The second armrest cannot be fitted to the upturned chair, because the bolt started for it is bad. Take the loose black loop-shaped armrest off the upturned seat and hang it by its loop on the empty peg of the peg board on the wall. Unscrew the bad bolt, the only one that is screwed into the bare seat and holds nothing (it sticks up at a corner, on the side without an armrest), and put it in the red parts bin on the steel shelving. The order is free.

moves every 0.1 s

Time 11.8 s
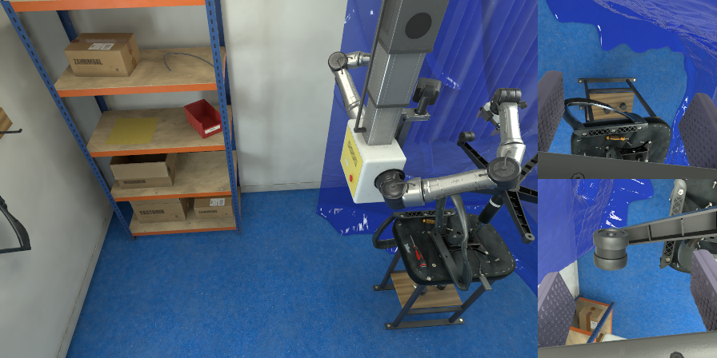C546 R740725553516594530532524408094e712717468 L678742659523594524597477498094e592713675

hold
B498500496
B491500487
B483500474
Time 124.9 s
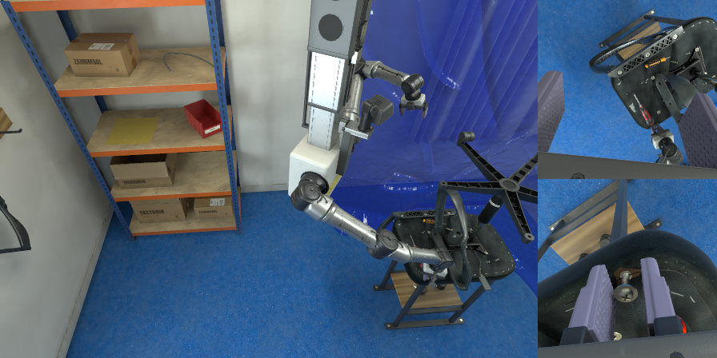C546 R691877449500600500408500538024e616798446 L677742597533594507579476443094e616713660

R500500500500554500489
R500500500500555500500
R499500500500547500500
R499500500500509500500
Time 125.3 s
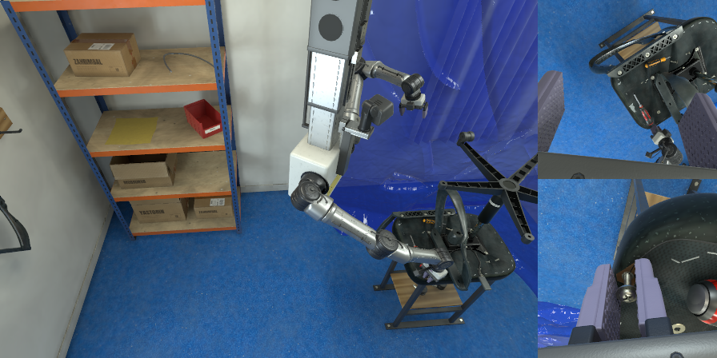C546 R691876449500600500453500588016e616798445 L677742597533594507579476443094e616713660

R500500501500468501500
R500500501500448501500
R500500502500444500496
R499500501500444500500
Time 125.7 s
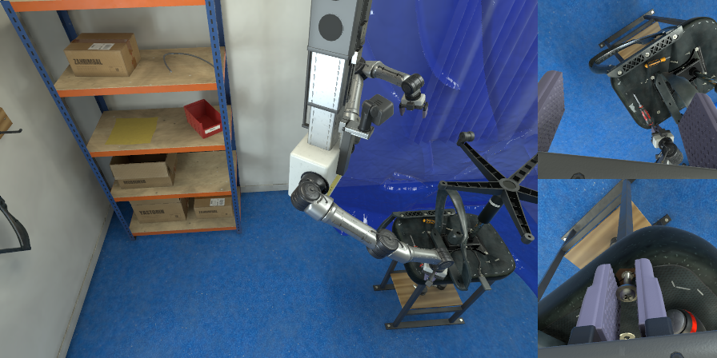C546 R691876449500600500406500533016e616798446 L677741597533594507579476443094e616713660

R499500501500444500500
R499500501500445500500
R499500500500445500500
R499501500500445500500
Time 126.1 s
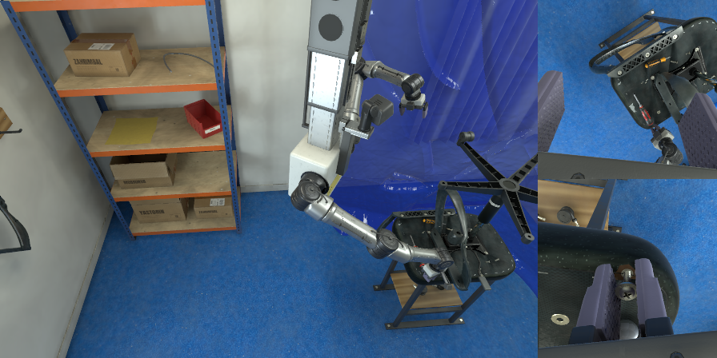C546 R691876449500600500412500452016e616797446 L677741597533594507579476443094e616713660

R499501499500445500500
R499500499500445500500
R499500499500445500500
R499500500500445500500
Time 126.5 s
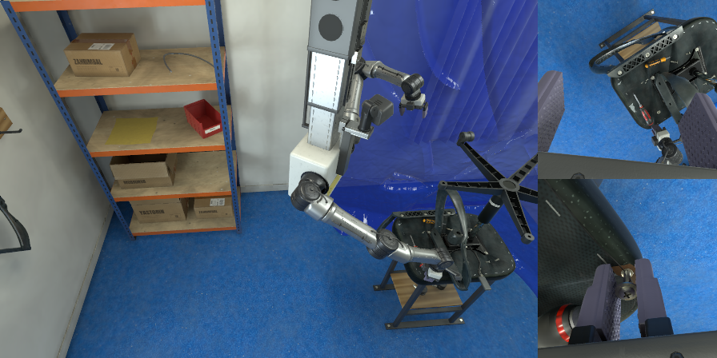C546 R691876449500600500476500403016e616797445 L677742597533594507579476443094e616713660

R500500500500445500500
R500500500500445500500
R501500500500445500500
R500500501500445500500
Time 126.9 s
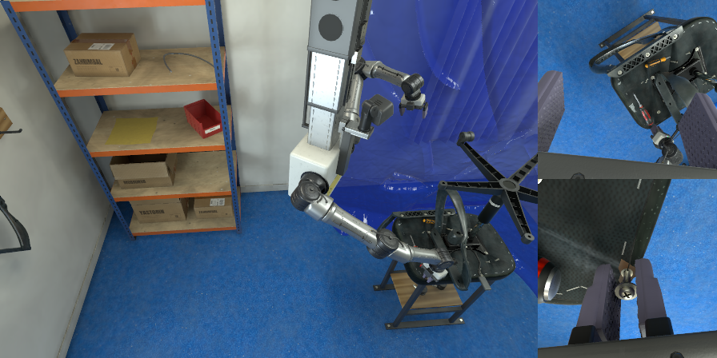C546 R691876449500600500556500417016e616797446 L677742597533594507579476443094e616713660

R500500501500445500500
R500500501500445500500
R499500501500445500500
R499500501500445500500
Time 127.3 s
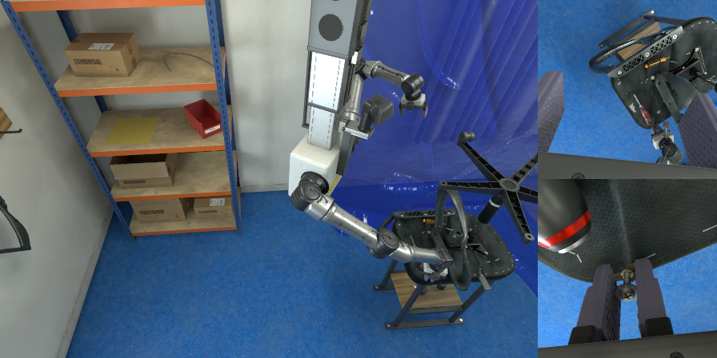C546 R691876449500600500599500485016e616797446 L677741597533594507579476443094e616713660

R499500501500445501500
R499500500500445500507
R499500500500445500506
R499500499500445500500
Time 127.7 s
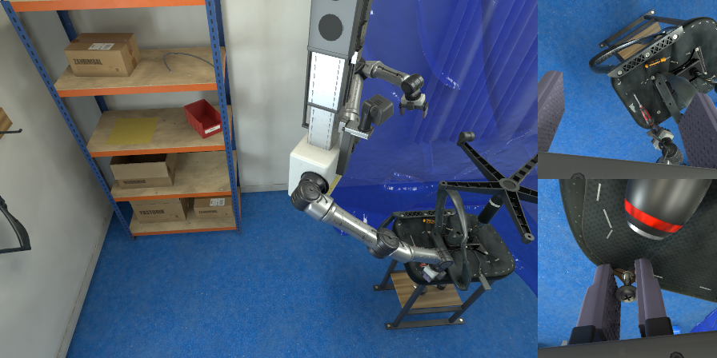C546 R691876449500600500583500555016e616797446 L677742597533594507579476443094e616713660

R499500499500445500510
R500500499500445500508
R500500499499449500500
R500500500499468500500
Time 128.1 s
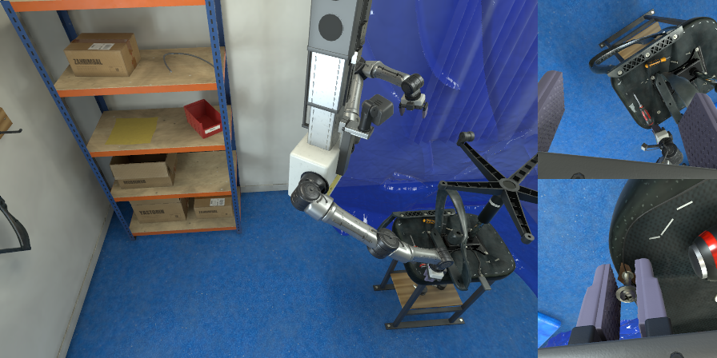C546 R691876449500600500512500599021e616796446 L677742597533594507579476443094e616713660

hold
hold
hold
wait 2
R500500500501523500500
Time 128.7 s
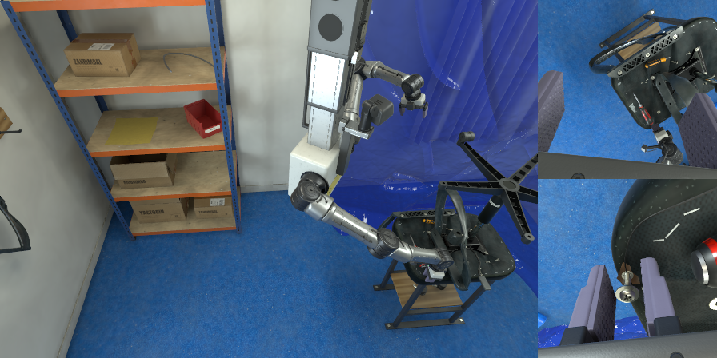C546 R691876449500600500508500600024e616796446 L677742597533594507579476443094e616713660

R500500500501546500500
R500500500500554500500
R500500500499555500500
R500500500500555500500
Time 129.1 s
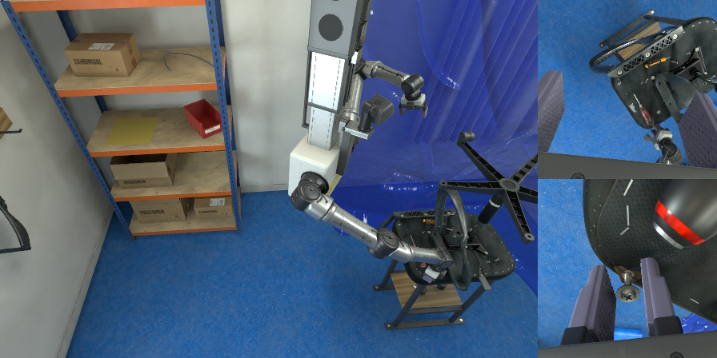C546 R691876449500600500574500567024e616797446 L677742597533594507579476443094e616713660

R500500500500554500500
R500500499500555500500
R500500500500555500500
R500500500500555500500
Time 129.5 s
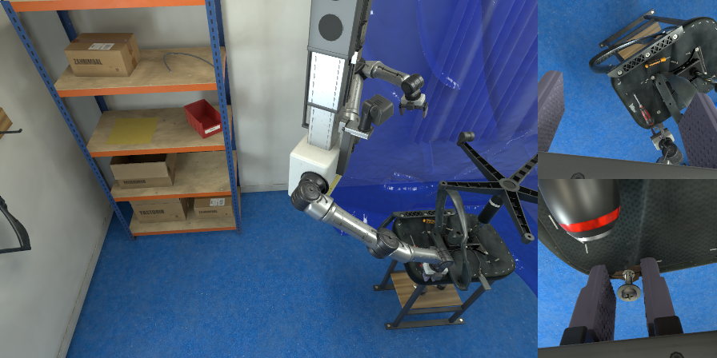C546 R691876449500600500600500501024e616797446 L677742597533594507579476443094e616713660

R500500500500555500500
R500500500500555500500
R500500500500555500500
R500500500500555500500
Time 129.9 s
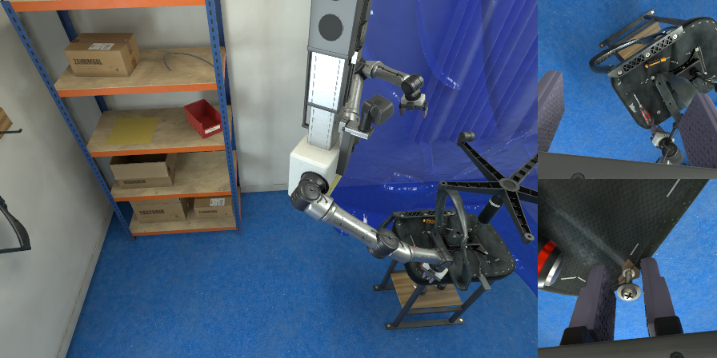C546 R691876449500600500560500420024e616797446 L677742597533594507579476443094e616713660

R500500500500555500500
R500500500500555500500
R500500500500555500500
R500500500500555500500
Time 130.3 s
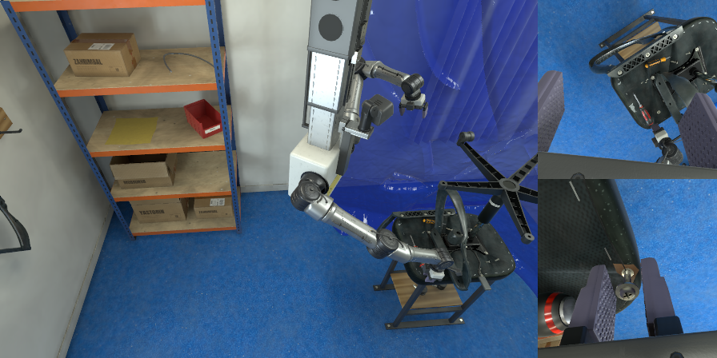C546 R691876449500600500481500402024e616797446 L677742597533594507579476443094e616713660

R500500500500555500500
R500500500500555500500
R500500500500555500500
R500500500500555500500e501497500
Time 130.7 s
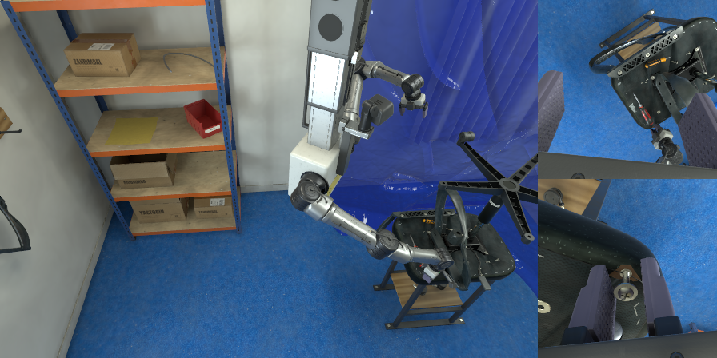C546 R691876449500600500421500439024e616798445 L677742597533594507579476443094e616713660

R500500500500555500500
R500500500500554500500
R500500500500555501500
R500500500500555501500
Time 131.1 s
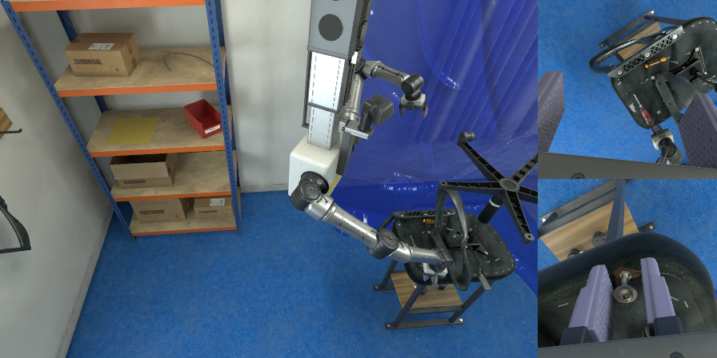C546 R691876449500600500404500528024e616797446 L677742597533594507579476443094e616713660

R500500501500555500489
R499500500500555500500
R499500499500547500500
R500500500500509500500
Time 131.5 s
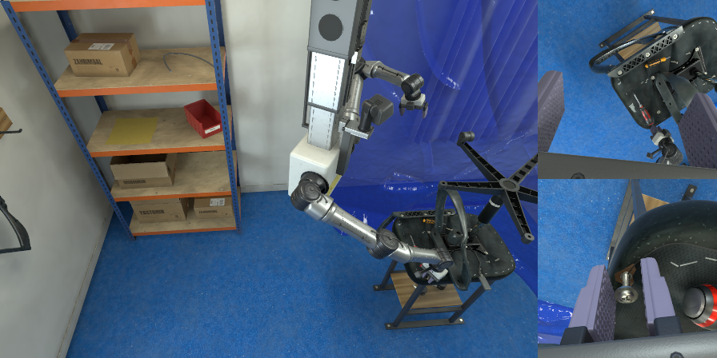C546 R691876449500600500452500588024e616797446 L677742597533594507579476443094e616713660

R501500500500468500500
R500500501500448500500
R500500501500444500500
R499500502500445500496
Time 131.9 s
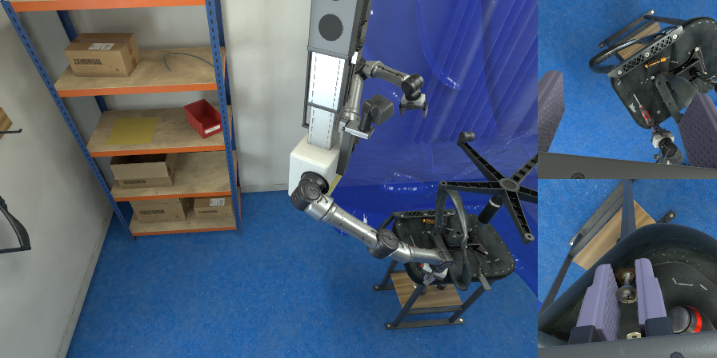C546 R691876449500600500409500542016e616797446 L677742597533594507579476443094e616713660

R499500502500445500500
R499500501500445500500
R498500500500445500500
R499500499500445500500
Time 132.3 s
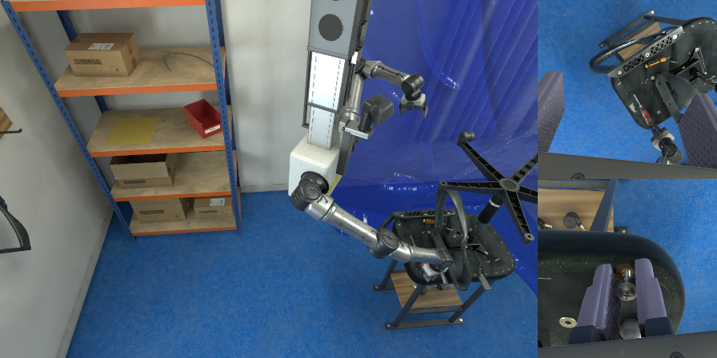C546 R691876449500600500408500461016e616797446 L677741597533594507579476443094e616713660

R499500499500445500500
R499500499499445500500
R499500499499445500500
R500500499500445500500
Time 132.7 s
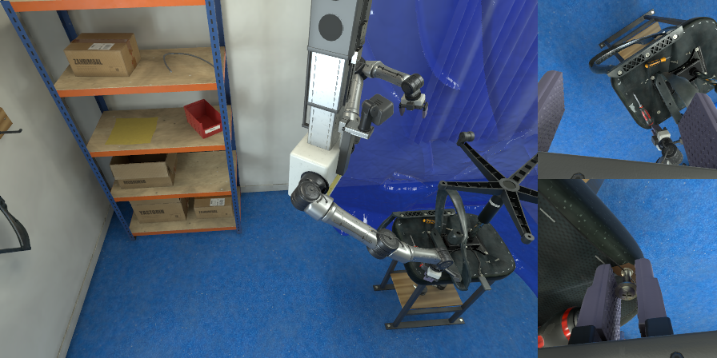C546 R691876449500600500467500406016e616797445 L677742597533594507579476443094e616713660

R500500500500445500507
R500500500500445500506
R500500500500445500500
R500500501500445500500
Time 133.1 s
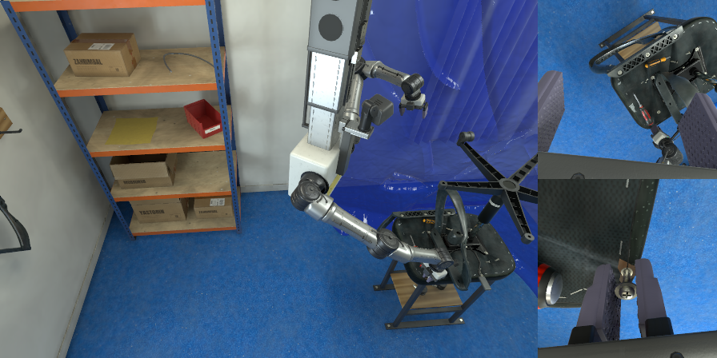C546 R691876449500600500547500412016e616796445 L677742597533594507579476443094e616713660

R500500501500445500500
R500500501500445501500
R499500501500445501500
R499500501500445500500
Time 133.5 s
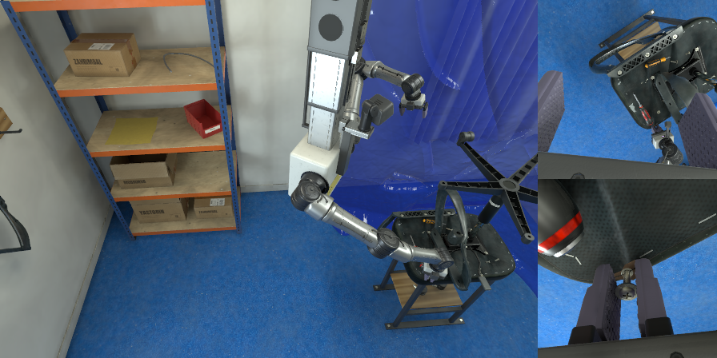C546 R691876449500600500597500476016e616796446 L677741597533594507579476443094e616713660

R499500501500445500500
R499500500500445500500
R499500500500445500500
R499500500500445501500
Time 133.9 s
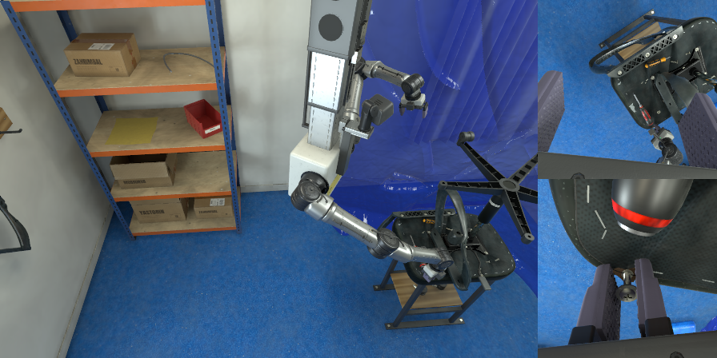C546 R691876449501600500583500556016e616796445 L677742597533594507579476443094e616713660

R499500499500445501510
R499500499500445500508
R500500499500449500500
R500500500500468500500
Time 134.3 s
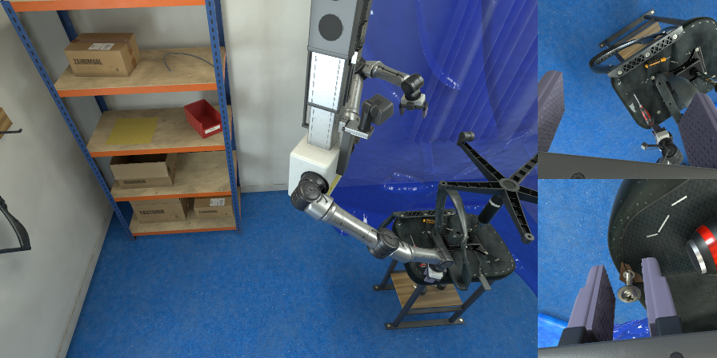C546 R691876449500600500517500599026e616796445 L677742597533594507579476443094e616713660

hold
hold
hold
hold
hold
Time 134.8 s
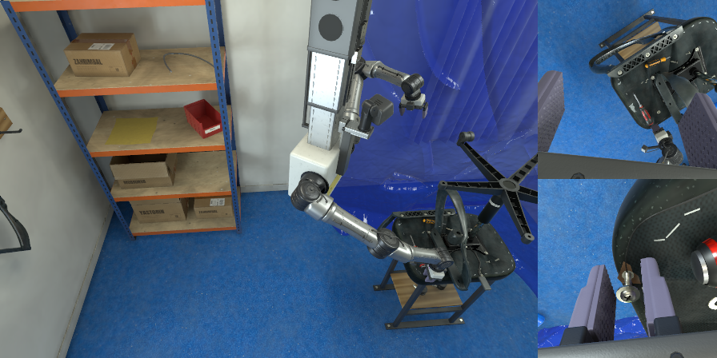C546 R691876449500600500508500600024e616796445 L677742597533594507579476443094e616713660

R500500500500523500500
R500500500500546500500
R500501500500554500500
R500500500500555500500
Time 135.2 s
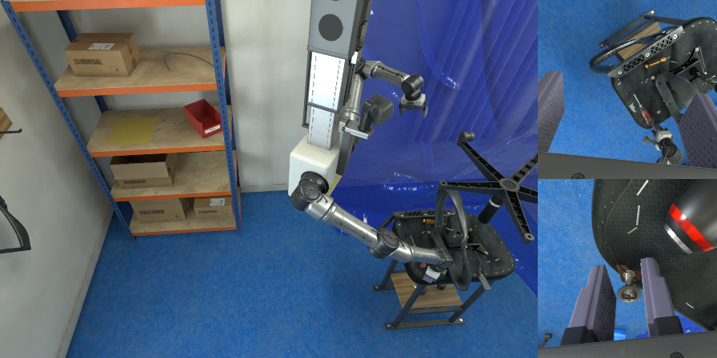C546 R691876449500600500566500575024e616796446 L677742597533594507579476443094e616713660

R500500501500555500500
R500500500500555500500
R500500500500555500500
R500500500500555500500
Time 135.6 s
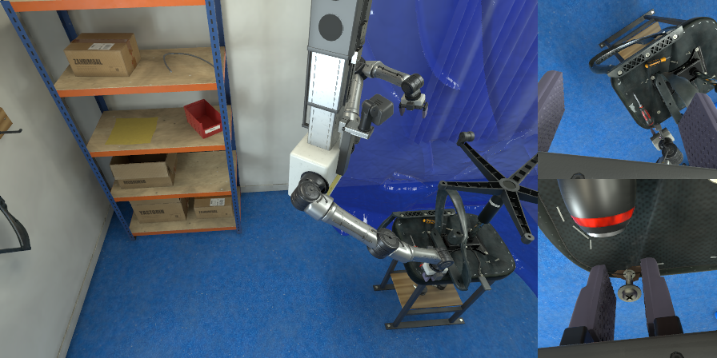C546 R691876449500600500600500501024e616796446 L677742597533594507579476443094e616713660

R500500500500555500500
R500500500500555500500
R500500500500555500500
R500500500500555500500
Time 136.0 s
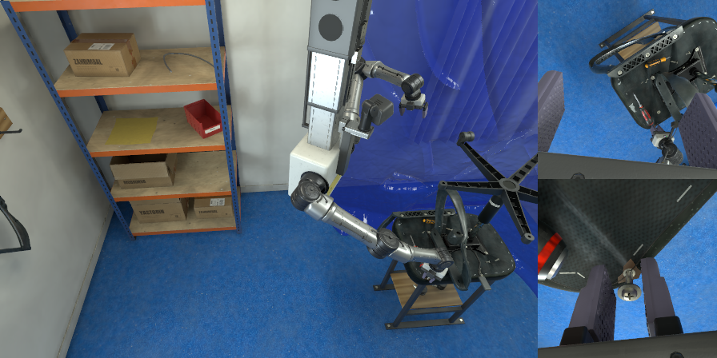C546 R691876449500600500575500434024e616797446 L677742597533594507579476443094e616713660

R500500500500555500500
R500500500500555500500
R500500500500555500500
R500500500500555500500
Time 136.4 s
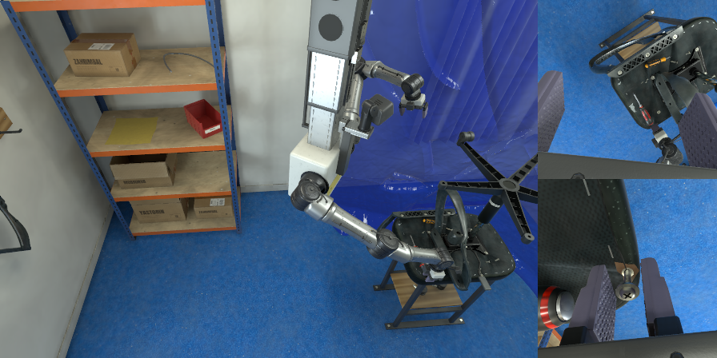C546 R691876449500600500502500400024e616797446 L677742597533594507579476443094e616713660

R500500500500555500500
R500500500500555500500
R500500500500555500500
R500500500500555500500
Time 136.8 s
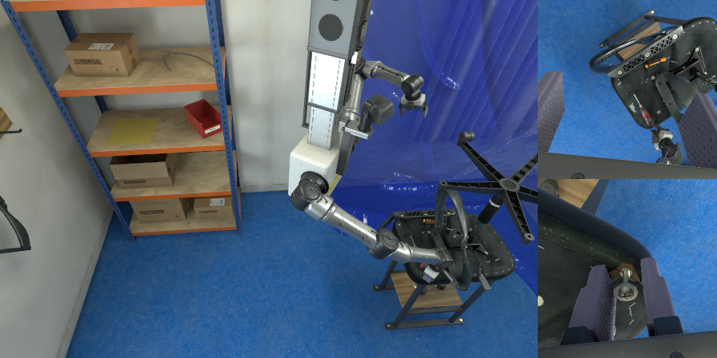C546 R691876449500600500421500439024e616797445 L677742597533594507579476443094e616713660

R500500500500555500500
R500500500500555500500
R500500500500555500500
R500500500500555500500
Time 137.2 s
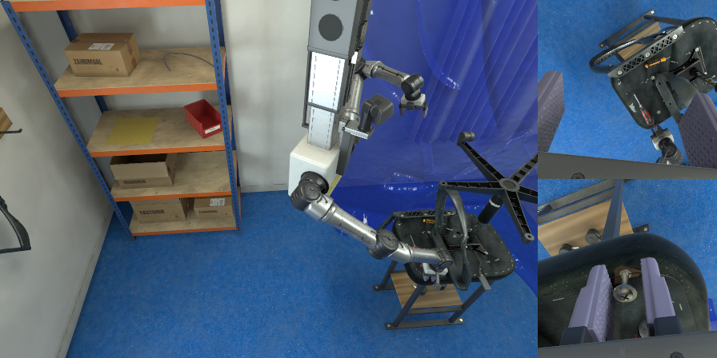C546 R691876449500600500400500507024e616797445 L677742597533594507579476443094e616713660

R500500500500555500500
R500500500500555500489
R500500500500555500500
R500500500500547500500
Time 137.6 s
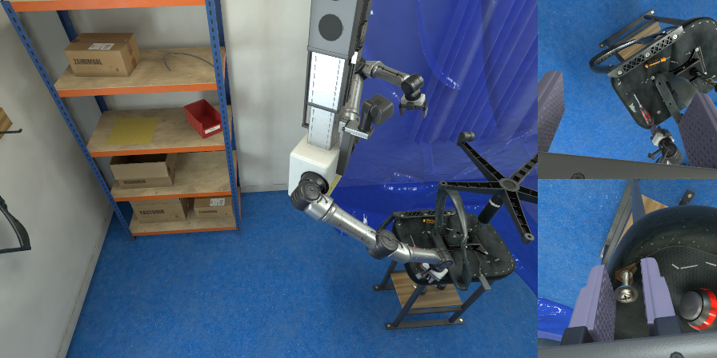C546 R691876449500600500446500584024e616798445 L677742597533594507579476443094e616713660

R500500500500509500500
R500500500500468500500
R499500501500448500500
R499500501500444501500
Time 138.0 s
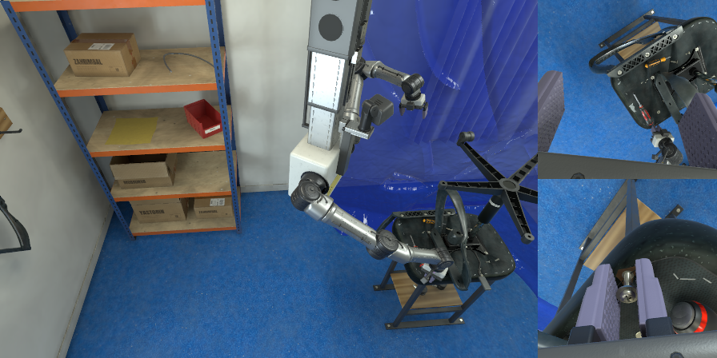C546 R691876449500600500415501552017e615798445 L677742597533594507579476443094e616713660

R499500501500444501500
R499500502500444500496
R499500502501444500500
R498500501500445501500
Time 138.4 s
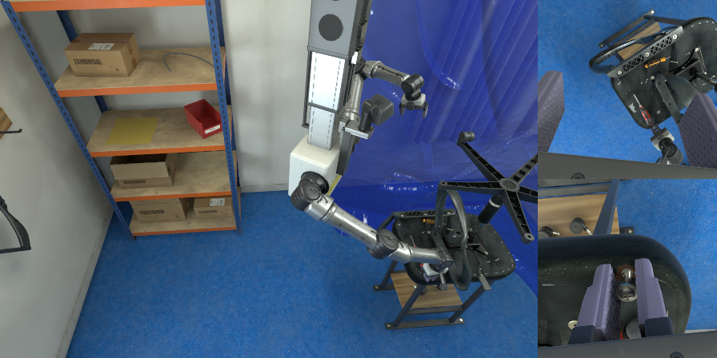C546 R691876449500600500404500472016e616797445 L677741597533594507579476443094e616713660

R499500500500445500500
R499500499500444500500
R499500499500445500500
R500500499500445500500
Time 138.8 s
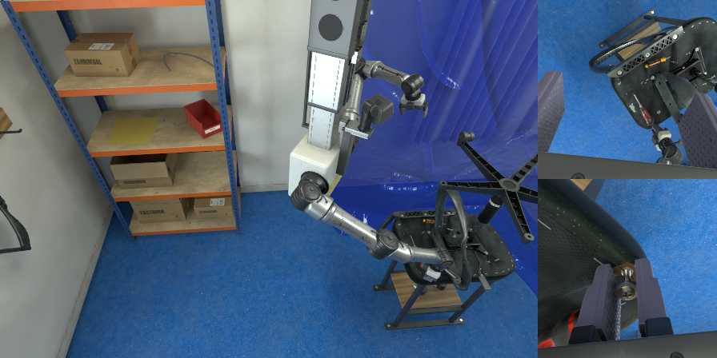C546 R691876449500600500456500410016e616797445 L677742597533594507579476443094e616713660

R500500499500445500500
R500500500500445500500
R500500500500445500507
R500500500500445500506
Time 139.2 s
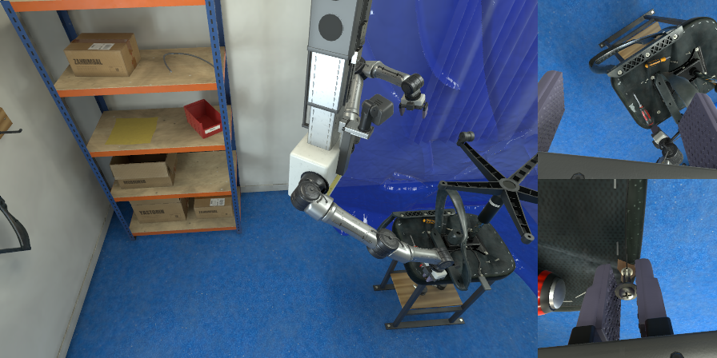C546 R691876449500600500537500407016e616797446 L677742597533594507579476443094e616713660

R500500501500444500500
R500500501500445500500
R500500501500445500500
R499500501501445500500
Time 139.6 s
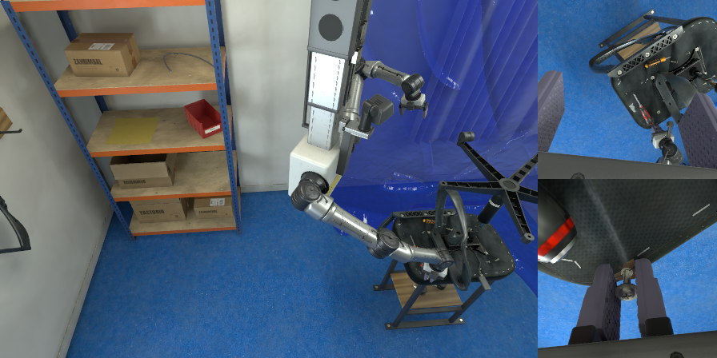C546 R691876449500600500594500466016e616797446 L677742597533594507579476443094e616713660

R499500501501445500500
R499500501500445500500
R499500500499445500500
R499500500500445500500
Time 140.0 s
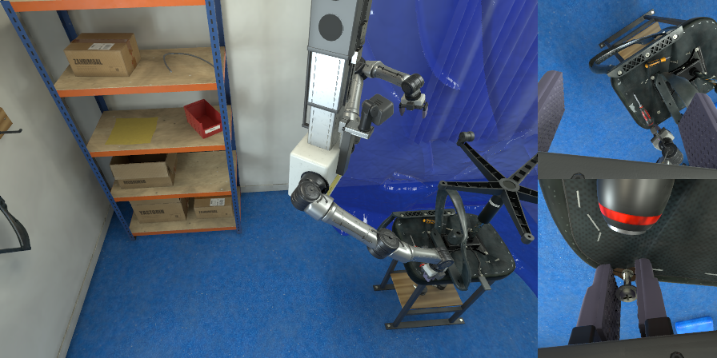C546 R691876449500600500593500537016e616796445 L677741597533594507579476443094e616713660

R499500500500445500500
R499500499500445500510
R499500499500445500508
R500500499499449500500
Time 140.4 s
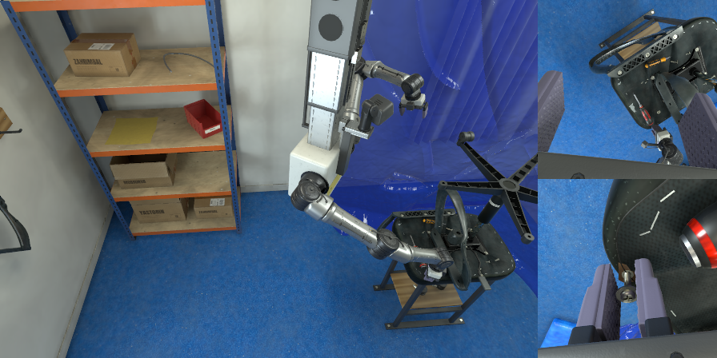C546 R691876449500600501526499597016e616796445 L677742597533594507579476443094e616713660

R500500500499468500500
hold
R500500500500498500500
hold
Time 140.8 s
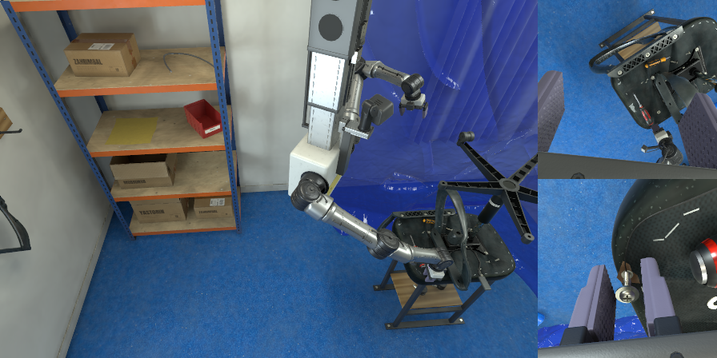C546 R691876449500600500507500600024e616796445 L677742597533594507579476443094e616713660

hold
hold
R500500500500523500500
R500500500500546500500
R500500500500555500500
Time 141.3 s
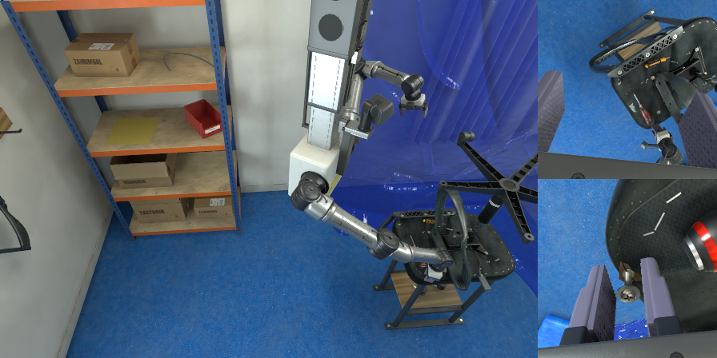C546 R691876449500600500540500592024e616796445 L677742597533594507579476443094e616713660

R500500500500555500500
R500500500501555500500
R500500500500555500500
R500500500500555500500
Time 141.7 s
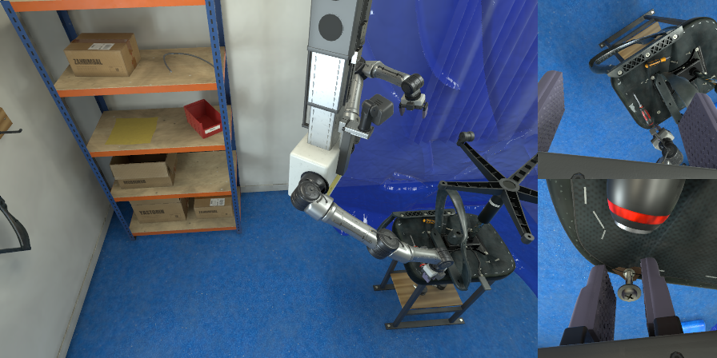C546 R691876449500600500595500532024e616796445 L677742597533594507579476443094e616713660

R500500501500555500500
R500500500500555500500
R500500500500555500500
R500500500500555500500
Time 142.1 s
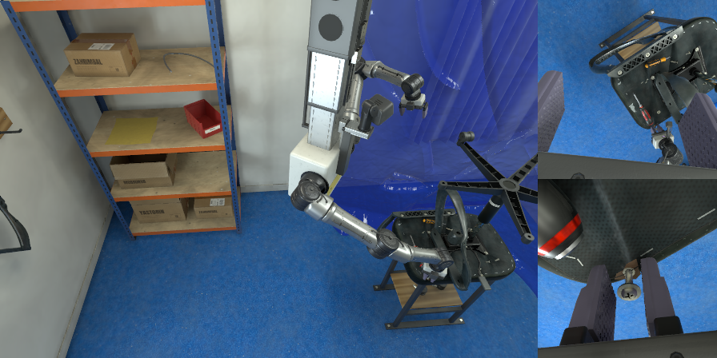C546 R691876449500600500587500451024e616797445 L677742597533594507579476443094e616713660

R500500500500555500500
R500500500500555500500
R500500500500555500500
R500500500500555500500
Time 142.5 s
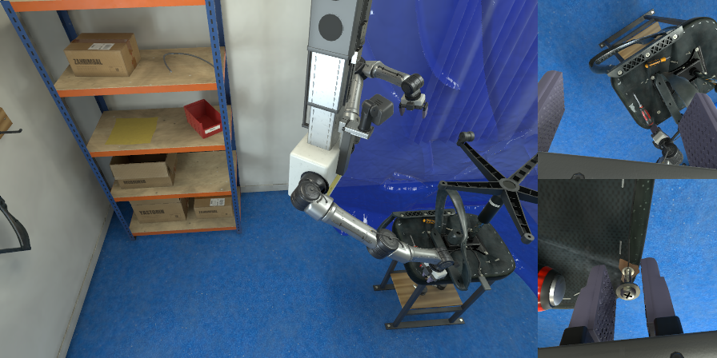C546 R691876449500600500533500406024e616797446 L677742597533594507579476443094e616713660

R500500500500555500500
R500500500500555500500
R500500500500555500500
R500500500500555500500e501497499
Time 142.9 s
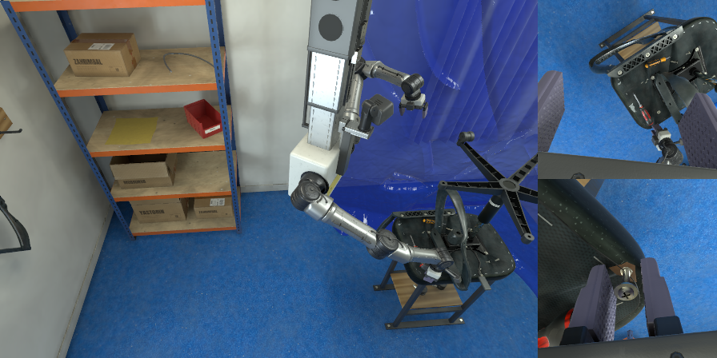C546 R691876449500600500443500418024e616797445 L677742597533594507579476443094e616713660

R500500500500555500500
R500499500499554500500
R500500500500555500500
R500500500500555500500
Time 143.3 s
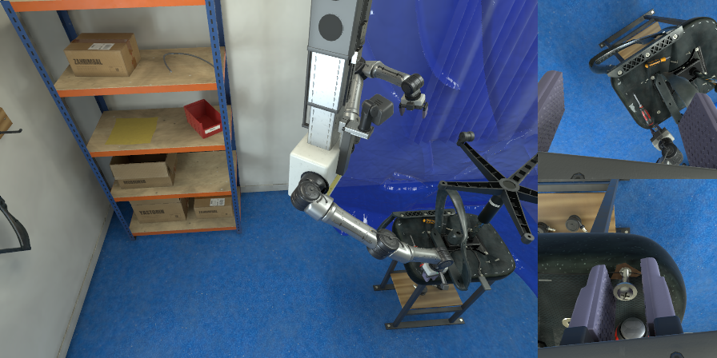C546 R691876449500600500403500476024e616796445 L677742597533594507579476443094e616713660

R500500500500555501500
R500500500500555500500
R500500500500555500489
R500500500500555500500
